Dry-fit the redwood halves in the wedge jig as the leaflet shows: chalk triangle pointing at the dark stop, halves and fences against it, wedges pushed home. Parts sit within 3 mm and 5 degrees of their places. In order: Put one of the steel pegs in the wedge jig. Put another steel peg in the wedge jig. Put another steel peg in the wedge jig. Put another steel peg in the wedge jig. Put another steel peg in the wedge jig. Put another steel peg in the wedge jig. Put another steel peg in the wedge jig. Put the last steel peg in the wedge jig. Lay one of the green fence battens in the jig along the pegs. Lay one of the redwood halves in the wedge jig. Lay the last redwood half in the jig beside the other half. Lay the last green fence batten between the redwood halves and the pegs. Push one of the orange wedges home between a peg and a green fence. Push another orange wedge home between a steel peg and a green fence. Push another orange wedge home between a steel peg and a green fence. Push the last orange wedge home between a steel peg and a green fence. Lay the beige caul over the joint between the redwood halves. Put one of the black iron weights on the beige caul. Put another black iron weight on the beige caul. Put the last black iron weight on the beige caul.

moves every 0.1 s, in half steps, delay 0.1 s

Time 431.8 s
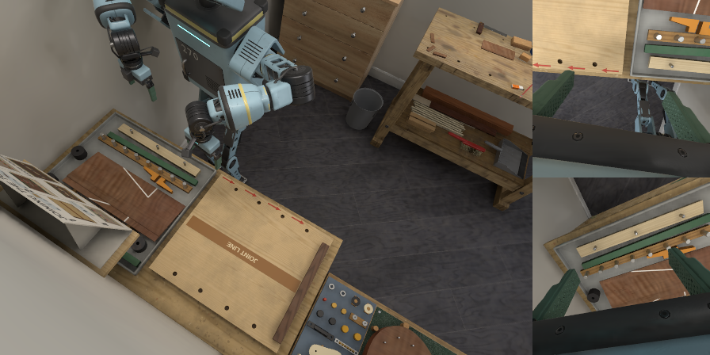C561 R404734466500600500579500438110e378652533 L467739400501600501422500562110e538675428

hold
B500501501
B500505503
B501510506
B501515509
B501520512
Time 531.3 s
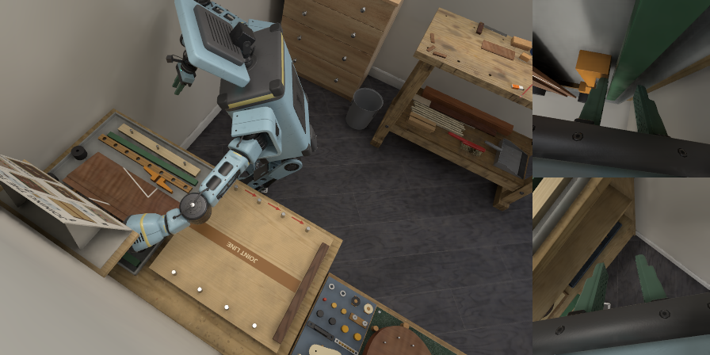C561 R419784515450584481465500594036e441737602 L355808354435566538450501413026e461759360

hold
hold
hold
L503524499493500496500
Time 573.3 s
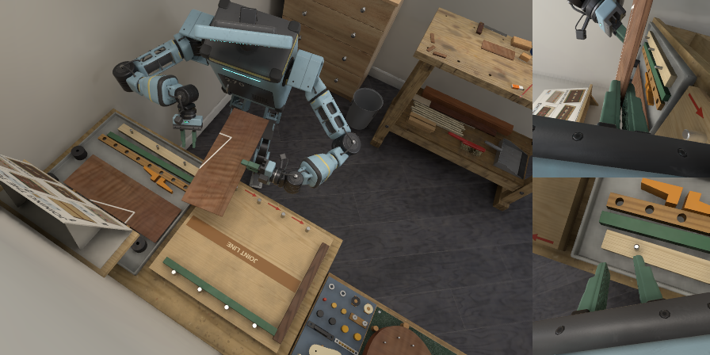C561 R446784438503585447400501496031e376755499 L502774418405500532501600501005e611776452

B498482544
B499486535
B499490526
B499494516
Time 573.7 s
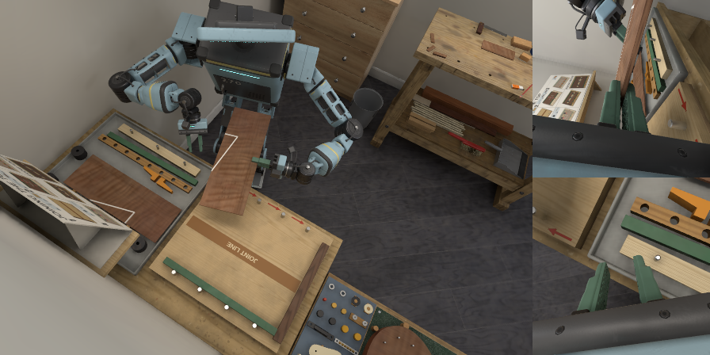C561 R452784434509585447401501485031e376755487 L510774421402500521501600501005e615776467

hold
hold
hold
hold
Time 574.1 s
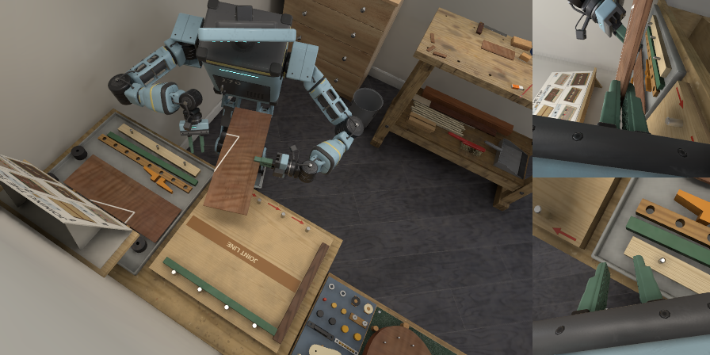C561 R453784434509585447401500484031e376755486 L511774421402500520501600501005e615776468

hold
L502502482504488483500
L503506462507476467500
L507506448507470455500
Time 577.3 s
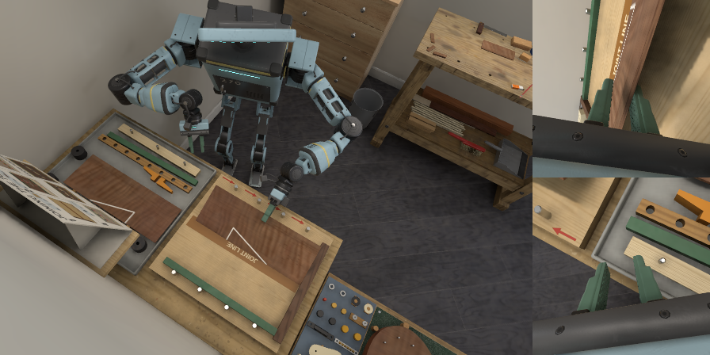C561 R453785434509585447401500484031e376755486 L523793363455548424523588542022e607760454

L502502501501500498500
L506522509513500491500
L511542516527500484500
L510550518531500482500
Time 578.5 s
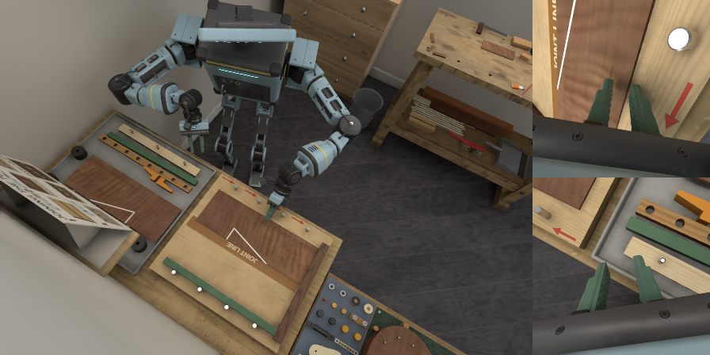C561 R453784434509584447401500484031e376755486 L528806372469579447540561568022e604755451

L500500500
L500494500
L502470504e506480502
L506442509501500498500e511464502
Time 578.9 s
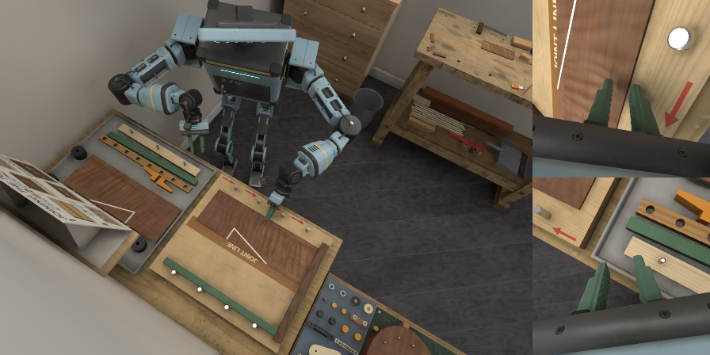C561 R453784434509585447401500484031e376755486 L528804372469579447540561568022e604753451

L511436519503506492500
L514448530504514486500
L515466533503522481500
L516486534504524479500
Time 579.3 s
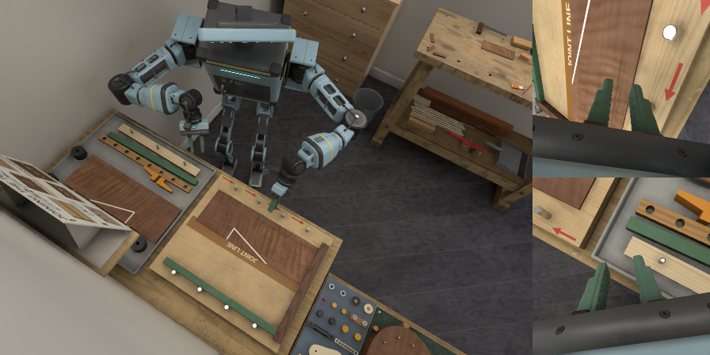C561 R453784434509584447401500484031e376755486 L531792378472583452552556565022e607746452

L516496534505524477500
L516496534505526477500
L516494534503526476500
L518496535503524476500
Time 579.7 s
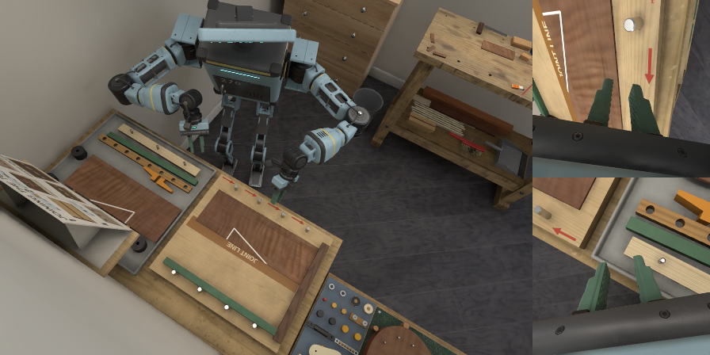C561 R453784434509585447401500484031e376756486 L535791386479589460574541553022e609743453

L516496534501526477500
L517494532498526477500
L519494533497526479500
L518494535495526478500
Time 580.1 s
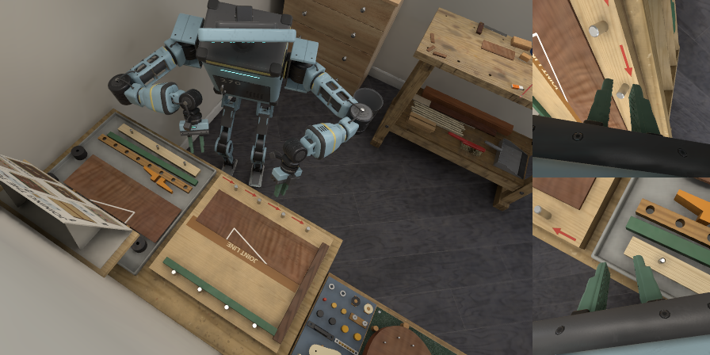C561 R453784434509585447401501484031e376756486 L539790393486591462588529538022e612741455

L516494534492526479500
L516492531491526480500
L518492531490526482500e517484518
L517492532489526481500e520488520
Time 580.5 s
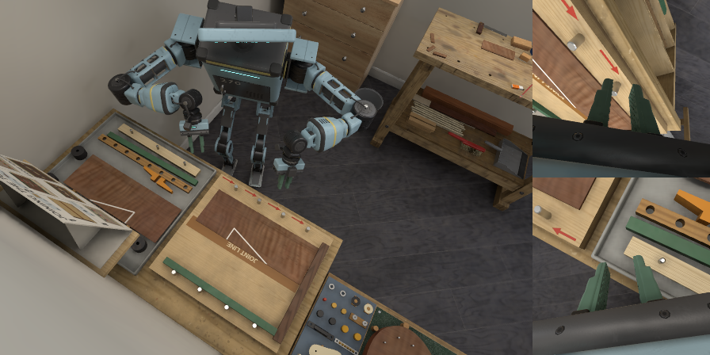C561 R453784434509585447401501484031e376755486 L542788400492590458597517517022e615739459

L516492531487526483500e524498522
L516494531487526483500e524502522
L515492529486524484500e523498524
L513492527488522485500
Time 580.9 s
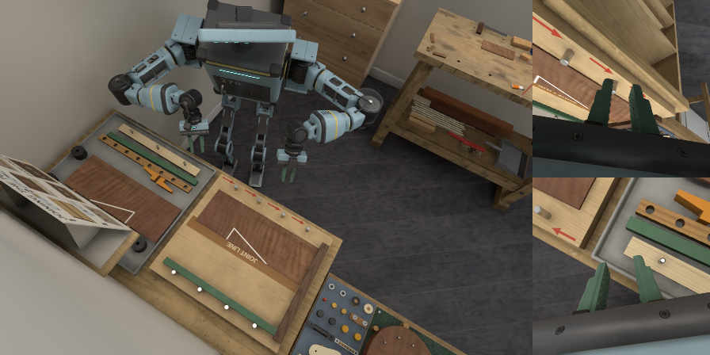C561 R453785434509585447401501484031e376756486 L546786407494587450600505497022e620739464

L506494516492514490500
hold
L500502500
hold
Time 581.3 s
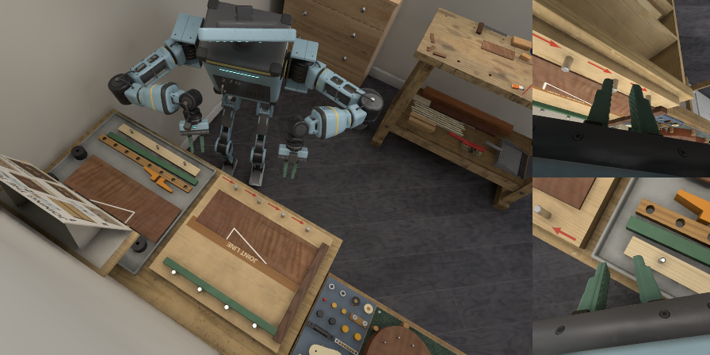C561 R453785434509585447401501484031e376755486 L547786409495585447600500490022e622739466

B500501499
B501503494
B504506486
L501500498 B507511475
B510516464
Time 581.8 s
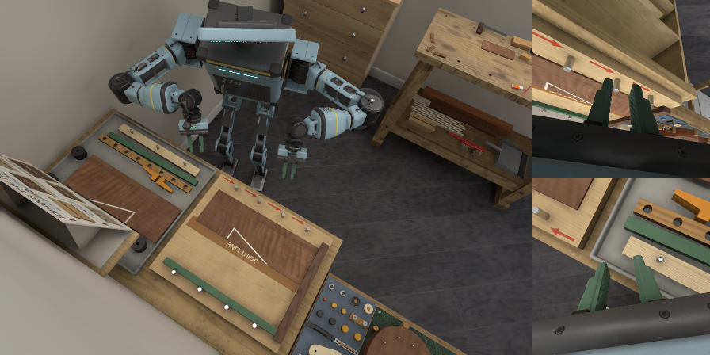C561 R451784434508584447401501487031e376755489 L544785407493585448599500488022e621739458

B513520455
B515523447
B518526440
B520529433
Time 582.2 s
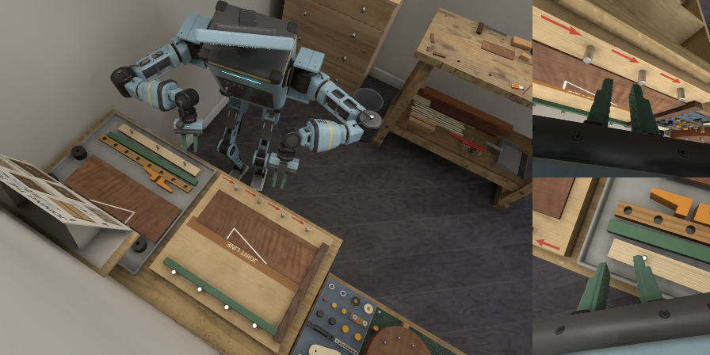C561 R441784435498584446400501504031e377755501 L529785392485585450596500471022e613739432

B521531428
B522532425
B523533423
B523533421
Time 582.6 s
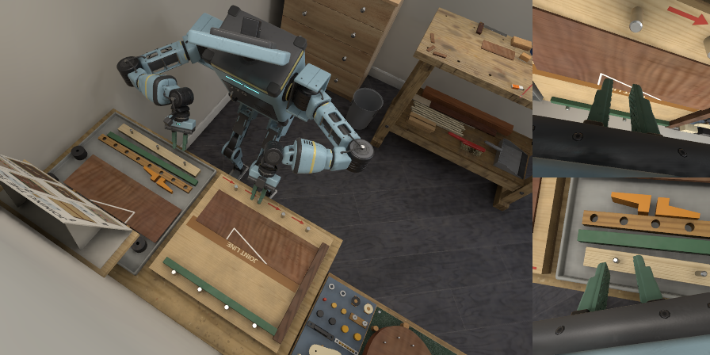C561 R431784437488584448403500523031e381755517 L508785378475585454588500453022e596739396

B523533422
B522532424
B521530428
B520528433
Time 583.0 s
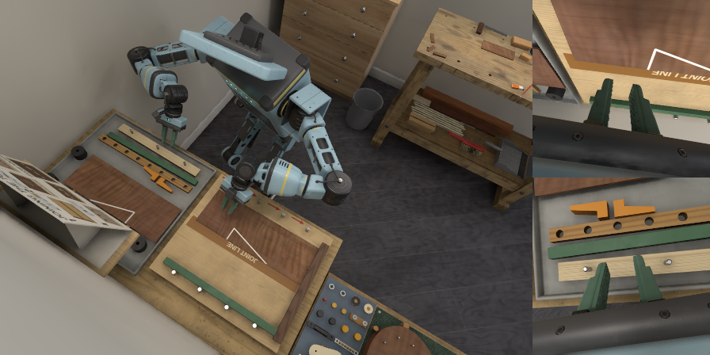C561 R418784444476584452411500546031e389755533 L479786367465585461574500433022e569739365

B518526440
B515523447
B512520455
B510516464
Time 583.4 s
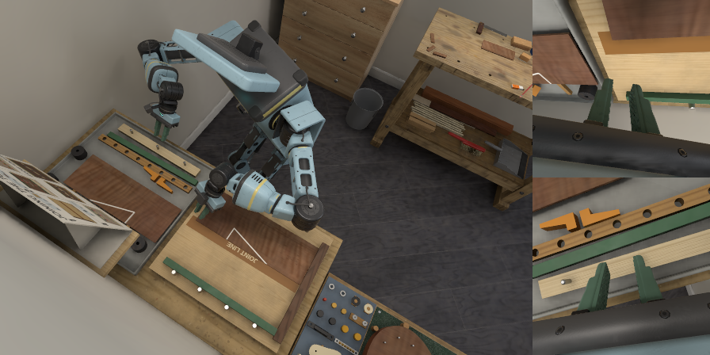C561 R410785450468585457421500561031e397755543 L457786364458585468561500421022e547739347

B507511473
B504507484
hold
hold
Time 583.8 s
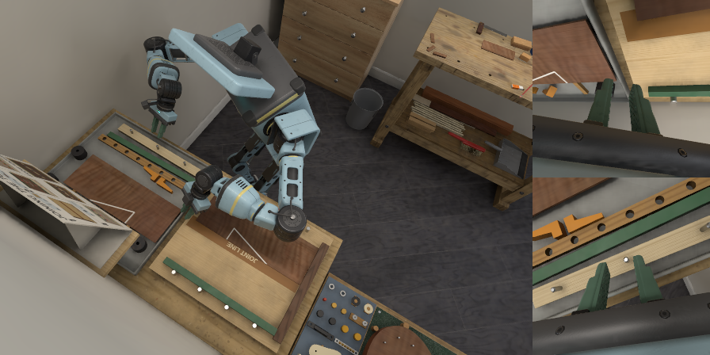C561 R407785453465585460425501566031e400755545 L447786364456585471555500417022e539739342

hold
hold
hold
hold
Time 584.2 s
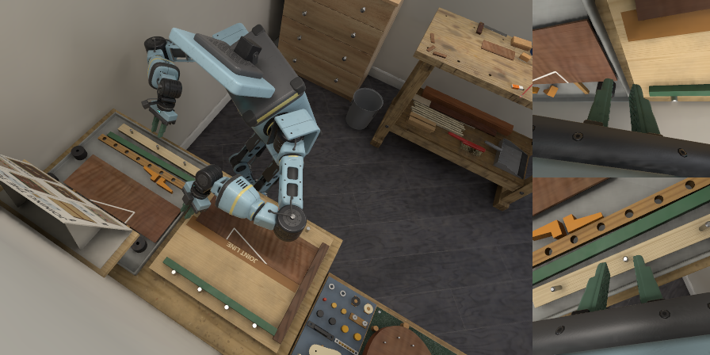C561 R408784453465585460425500566031e399755545 L448786364456585471556500417022e539739342

hold
R495504482489516491491 L472502503500500500478
R487510461478532479500 L440506505501502498500
R481516448469540471500 L412510508
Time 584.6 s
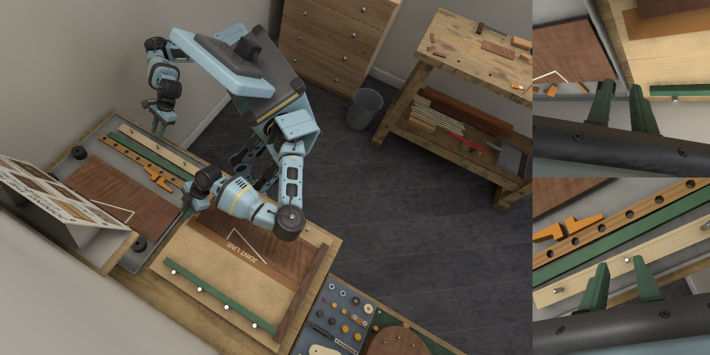C561 R407785450466584458431508572022e400758543 L444786365456585471555500417022e533739342

R480516442463546469500 L398512511501502498500
R479516439463550469500 L393512512501502498500e398498525
R479516439464550467500 L391512511e401496532
R479522439464548467500 L390516508500502500500
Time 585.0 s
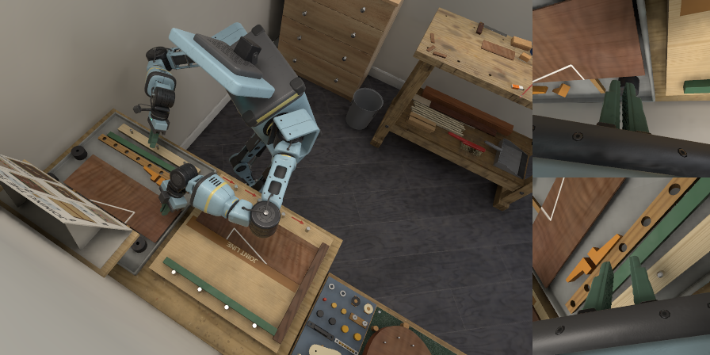C561 R403789437469579448465542584022e402768537 L422789367458586473554500416000e511738348

R479526439463550469500 L389520510501504498500
R478528441463550469500 L391522511
R477528443464548467500 L392522509500502500500
R480526449468542472500 L395526509500504500500
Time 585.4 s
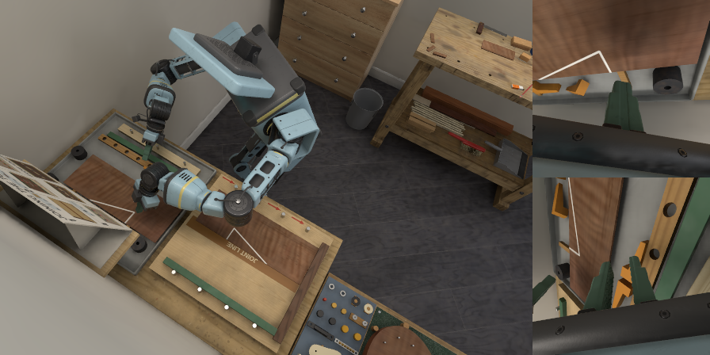C561 R398794424466572439510567573022e407780530 L398793369459587474553500415000e490742359

R485520460473534478500 L398524508501504498500
R492510479484520488500 L415520507
R497504493 L436514507
L467508503
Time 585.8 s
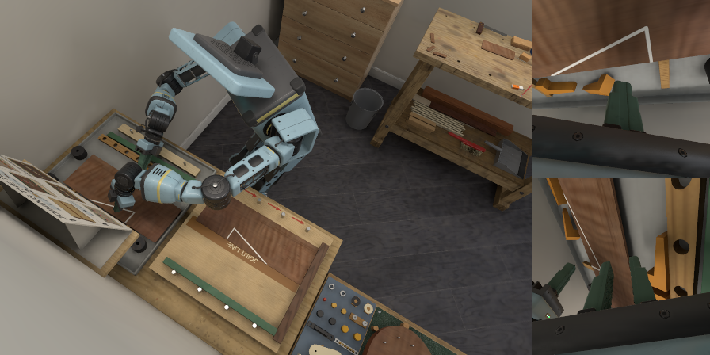C561 R395798417463567435534575557022e411786526 L378799371460588476551500414000e475745374

hold
hold
hold
hold
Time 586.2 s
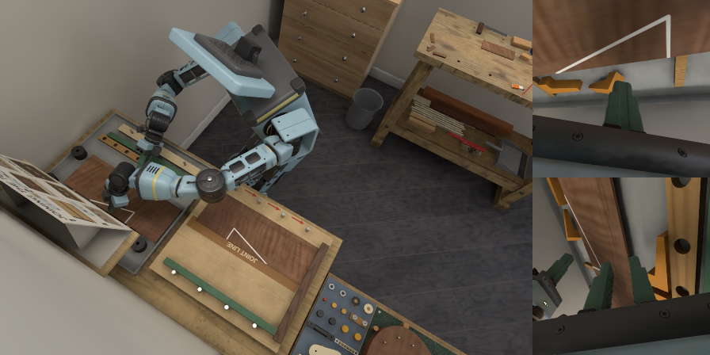C561 R395798417463566435534575557022e411786526 L375799371459588475551500414000e474746375

hold
R499498502
hold
hold
hold
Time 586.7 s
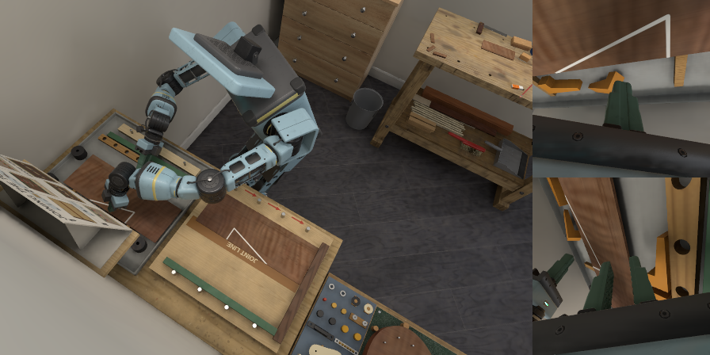C561 R395798417463566435533575557022e411786526 L375799371459588475551500414000e474746375

R490512494 L496528502
R478522486 L494554506502502501500
R475528484 L494552506
R476524485 L495532504
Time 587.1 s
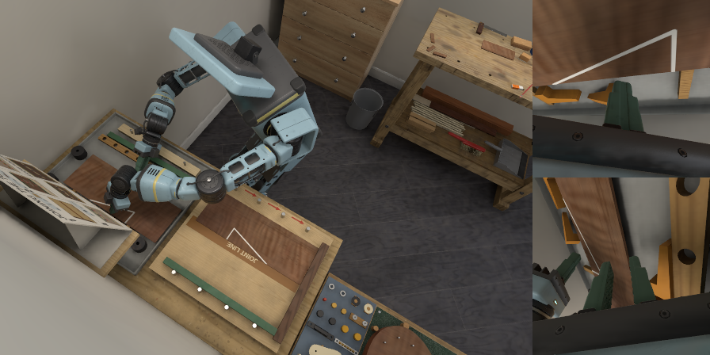C561 R391802415463567435534575557022e411786525 L374808372459588476550501414000e473750377

R487514491 L498520503
L502516501
hold
R500502500
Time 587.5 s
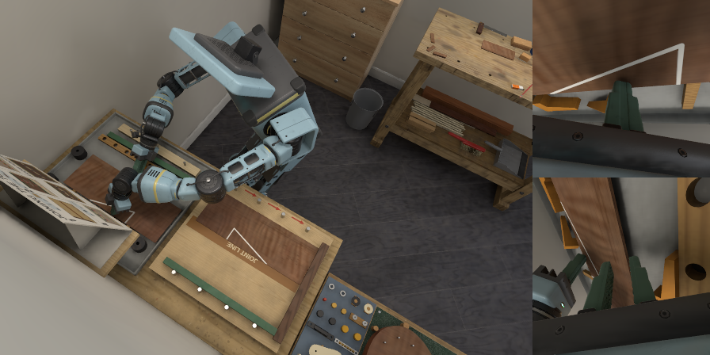C561 R389803414463566435533575557022e412786524 L374810372458587476550501414000e473751378

hold
hold
R489518484
R477532469
